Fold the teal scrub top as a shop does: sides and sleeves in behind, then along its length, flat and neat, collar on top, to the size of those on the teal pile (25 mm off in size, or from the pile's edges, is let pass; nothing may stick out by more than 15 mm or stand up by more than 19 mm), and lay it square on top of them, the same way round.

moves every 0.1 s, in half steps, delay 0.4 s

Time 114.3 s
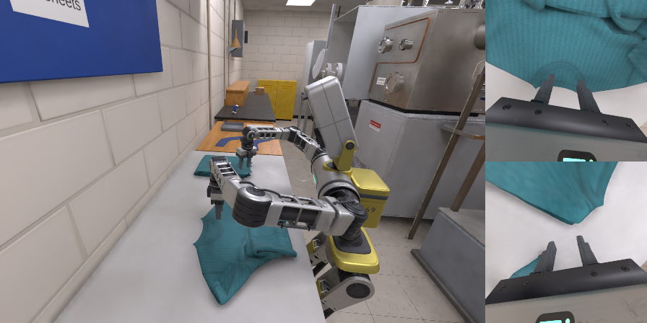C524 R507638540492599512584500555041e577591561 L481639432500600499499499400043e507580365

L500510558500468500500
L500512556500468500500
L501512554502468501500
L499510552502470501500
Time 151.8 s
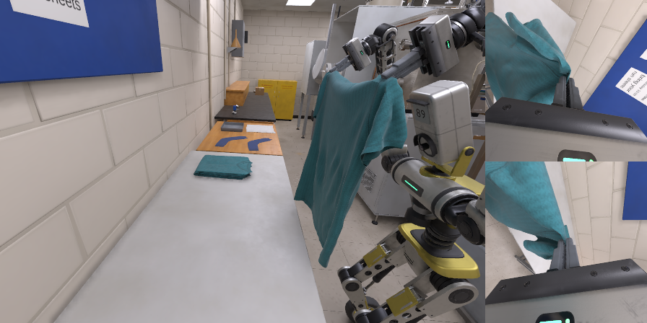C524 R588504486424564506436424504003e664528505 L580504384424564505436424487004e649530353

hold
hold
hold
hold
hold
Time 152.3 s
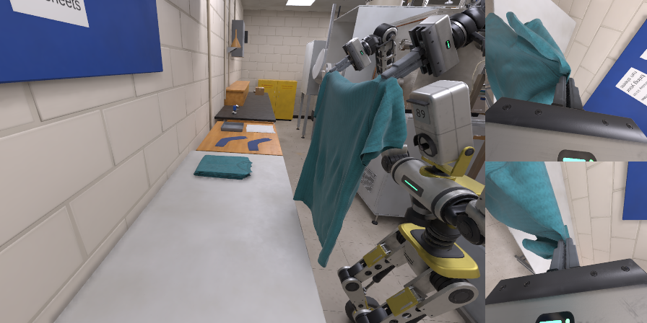C524 R588504486424564506436424504003e664528505 L580504384424564505436424487004e649530353

hold
hold
hold
hold
hold
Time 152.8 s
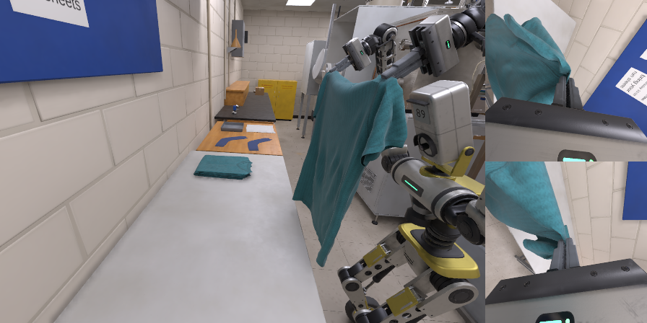C524 R588504486424564506436424504003e664528505 L580504384424564505436424487004e649530353

hold
hold
hold
hold
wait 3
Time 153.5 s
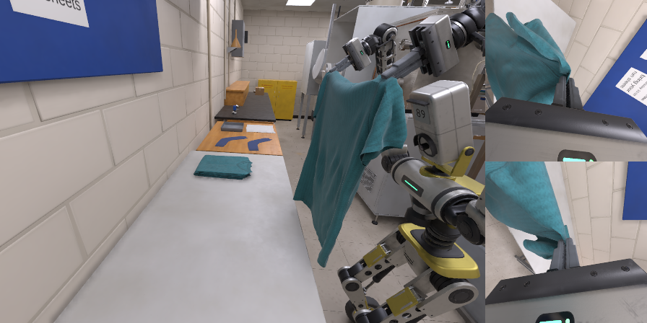C524 R588504486424564506436424504003e664528505 L580504384424564505436424487004e649530353

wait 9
R515500498 L515500498
R532502497 L530502496
R540502497 L539502495498502501500
R540504497 L538502497
R536506498e512506522 L535506496498502499500
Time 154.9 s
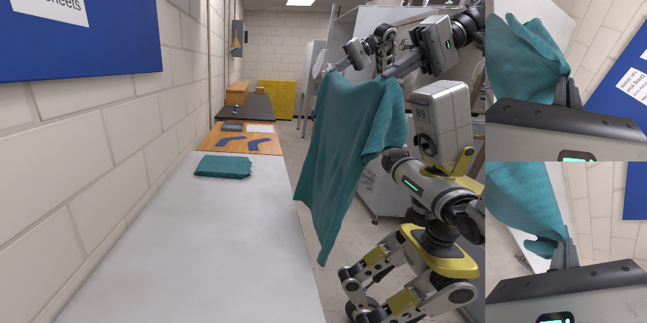C524 R588504486424564506436424504003e664528505 L580504384424564505436424487004e649530353

R536508498e505510526 L535508496
R536510498e505510526 L537510496498502499500
R537512496500502500500e505510524 L537512496
R536514498e506510523 L534512497500502500500
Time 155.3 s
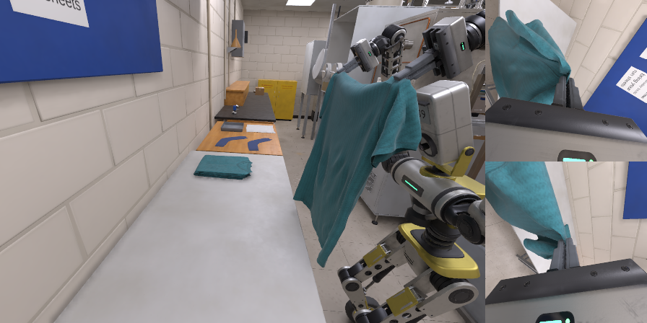C524 R596505486423564506436423504003e669529509 L588505383423564505436424489004e652530348

R532516497e506510523 L530514496500502500500
R530516498498500499500e506510523 L528518498498502499500
R525518499e505510520 L526520497
R519524499 L520522497
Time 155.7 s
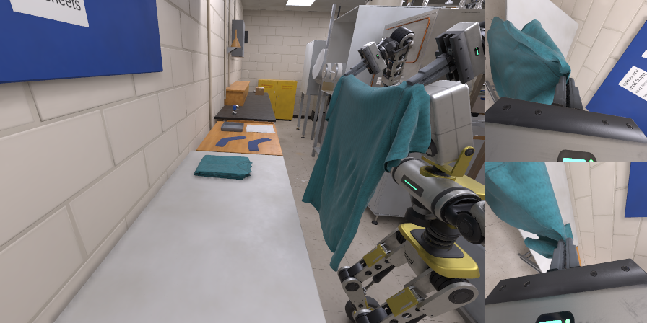C524 R604507485423564506436423504003e670531515 L596507382423564506436424490004e656531343

R513528498501500498500 L513526498501500498500
R511536499499500496500 L511536499499500496500
R513544500500500494500 L513546500500500494500e484518475
R513556500500500492500 L513554500498500491500e475524472
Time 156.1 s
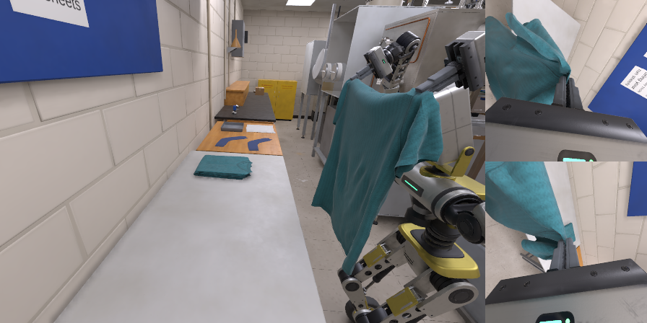C524 R610511485423564506436423505003e671533520 L602511381423564506436424491004e658533338

R511564499499500489500e489524530 L509562498499500489500
R509570498498500487500e478528533 L509570498499500489500
R508574500500500487500 L508576500500500487500
R506574500499500489500 L506576500500500487500
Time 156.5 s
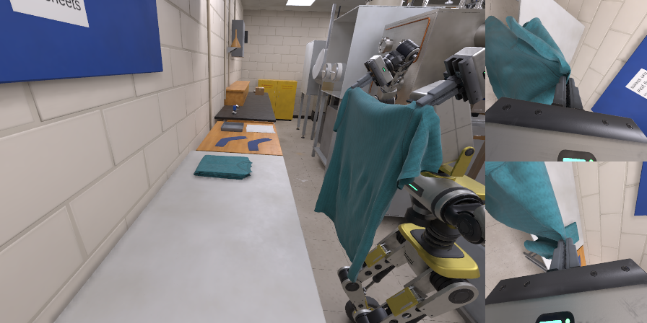C524 R612518484425566506434425505003e673536525 L604518381425566506434425491004e658537333

R504574501499500489500 L504574499500500487500
R500574500499500489500 L500574500499500489500
R496574501499500489500 L498574499499502489500
R494576500499500489500 L494576500499502489500e496526478
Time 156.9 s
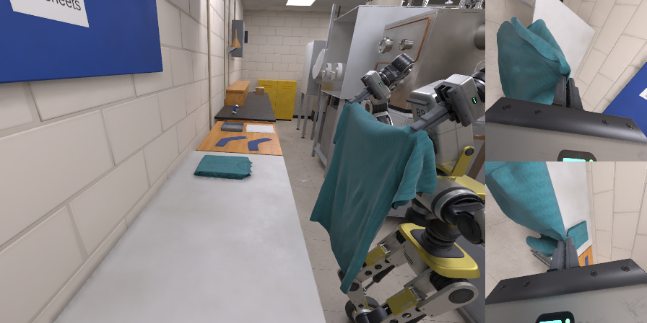C524 R614535484431572506428431505003e670542532 L606535381431572505428432491004e655542326

R491578502499500489500 L489576501499500489500
R487578500499500489500 L487578502498500491500
R483580501499500489500e493526517 L483580501498500491500
R480582503499500489500e493526517 L479582500499500489500
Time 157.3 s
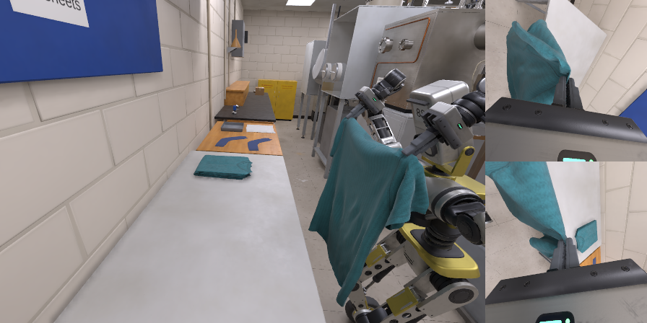C524 R614551484437577505423436506003e669548538 L606551381437577505422437492004e652549320

R479580502498500491500 L479582500499500489500
R477582502498500491500 L479582502499500489500
R477582502498500491500 L479582502500500492500
R479582502499500489500 L477580502500500492500e486524492
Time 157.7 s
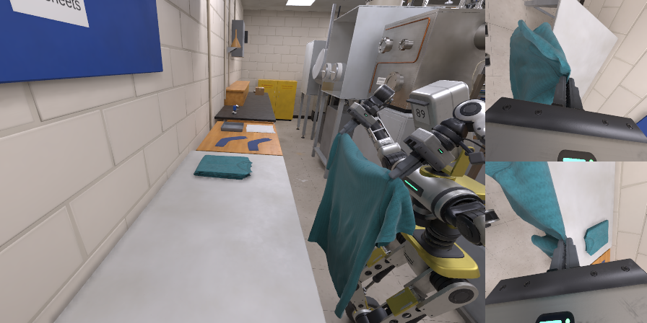C524 R611569484443582505418443506003e667554542 L603569381442582504418443493004e650555316

R479580502501500490500 L477580502498500491500e487518494
R477580502500500492500 L477580502499500489500
R476580503498500491500 L477580502499500489500
R476580503499500489500e480520503 L477580502501500490500
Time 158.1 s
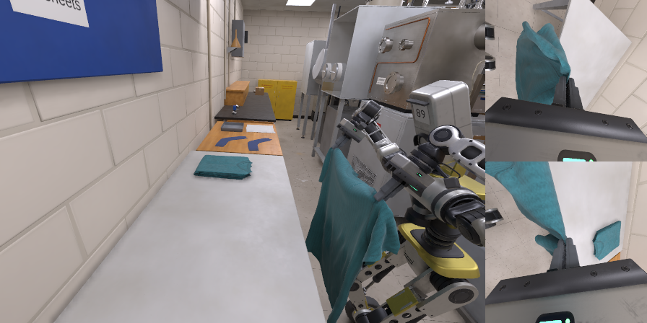C524 R606587485448586504415448507003e663560545 L598587382448586504414449493004e646561314

R474578503499500489500e477516500 L474580503501500490500
R473576500498500491500e474516497 L472576502498500491500
R470574502498500491500 L470572502498500491500
R470570504500500492500 L470570502500500492500
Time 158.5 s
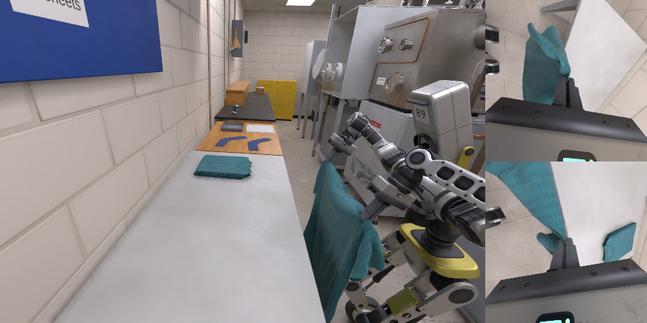C524 R601604485455589504411455507003e659565547 L593604382455589503411455493003e642565313

R468566503500500494500 L468566501500500494500
R468560503500500494500 L466562503500500494500e473510513
R465556504500500494500 L466556503499502496500
R464552502499500496500 L464552502499500496500
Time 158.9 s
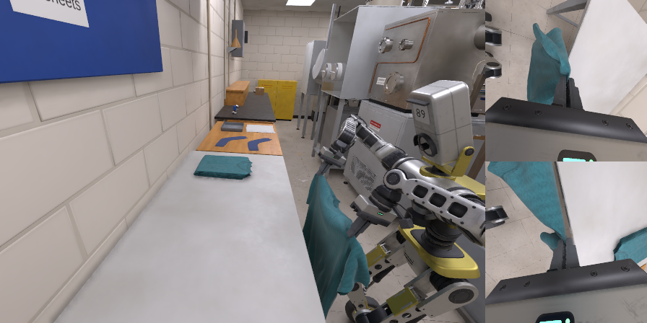C524 R595621486462592503408461507003e653569547 L586621383462592503408462493003e636569314

R462550501 L462550503499500496500
R460548503499500498500 L460546503
R457544504e472508483 L458544502501500498500
R457538504501500498500 L457538504501500498500
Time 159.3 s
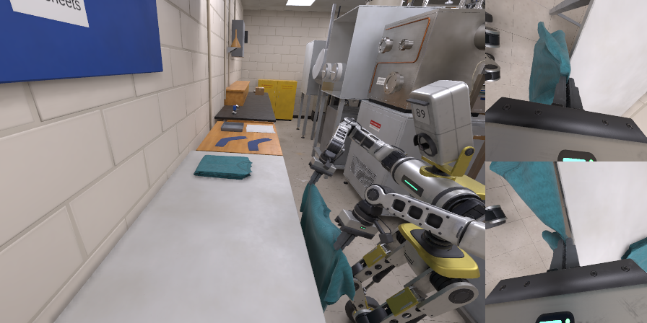C524 R587634486466594503406466507003e646572545 L579634383466594503406466494003e630573317

R457532504501500498500 L457534504501500498500
R457526504 L457526504
R460518503 L460520503
R460514503 L462512503e481500522
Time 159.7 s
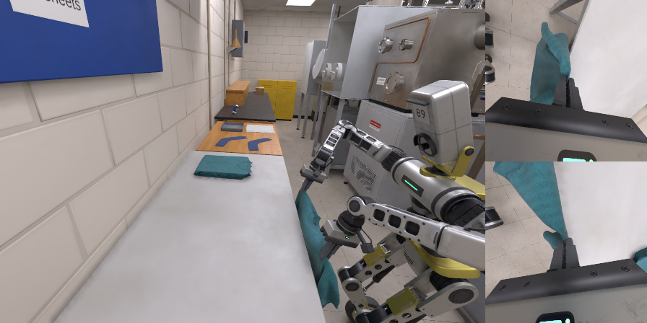C524 R580643487468595502406468507003e640576542 L571643384468595502405468493003e624576321

R462512503 L462510503
R463508504 L462508503
R464508502 L464508502
R464506502 L464506502
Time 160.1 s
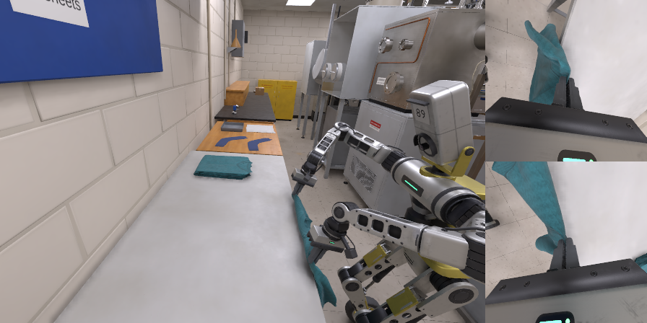C524 R569649488469595502405469507003e634578538 L561650385469595503405469493003e619579326

R466506503 L466506503
R466504503 L466506503
R466504503 L466504503
R468504503 L468504503
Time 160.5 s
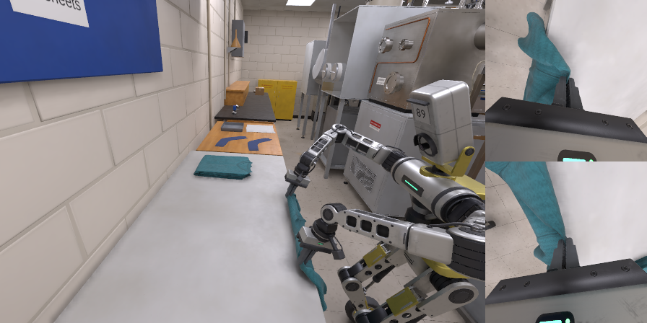C524 R562651488469595502405469507003e630580535 L554651385469595503405469493004e615579330

R470504504 L468502503
R468502503 L468502501
R470500502 L472502502
R481500501 L483500501
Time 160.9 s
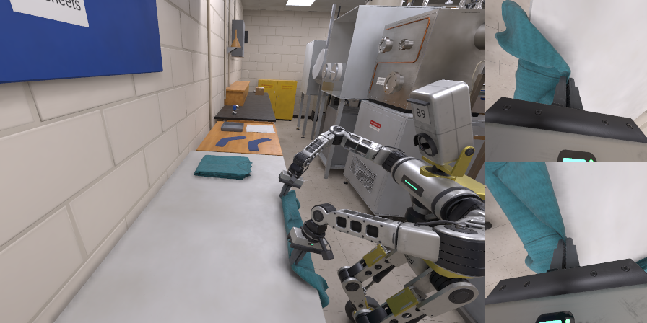C524 R554653489469595502405469507003e626581531 L546653386469595503405469493004e612581334

hold
hold
hold
hold
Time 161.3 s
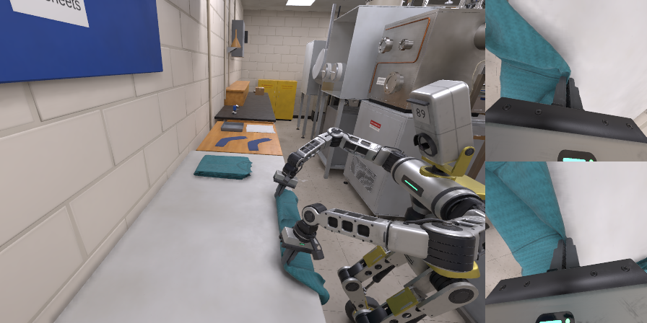C524 R548653489469595502405469507003e623583528 L540653386469595503405469493004e609583338

hold
L498500499
R498500501
L498500501
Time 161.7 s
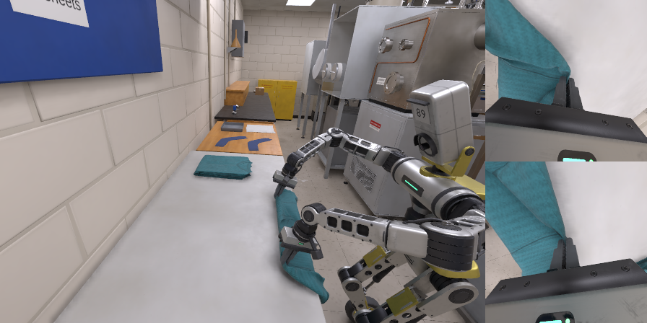C524 R548653489469595502405469507003e622583528 L540653386469595503405469493004e609583338

hold
hold
hold
hold
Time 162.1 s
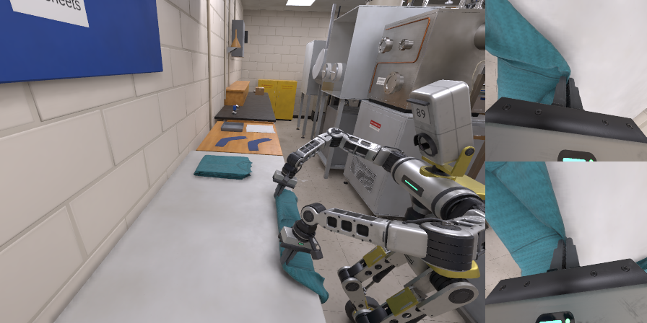C524 R547653490469595502405469507003e622583528 L539653386469595503405469493004e609583338

hold
hold
hold
hold
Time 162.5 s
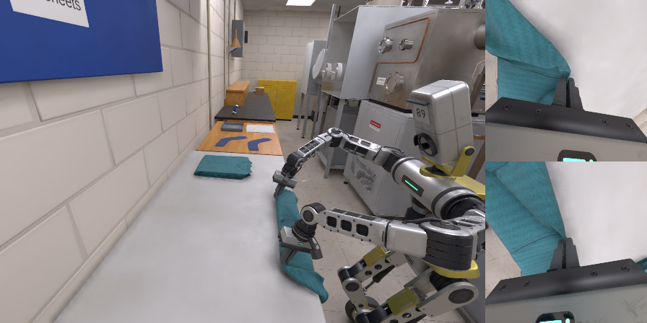C524 R547653490469595502405469507003e622583528 L539653386469595503405469493004e609583338

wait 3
B501500500
B507500500
B516500500
B528500500
B538500501
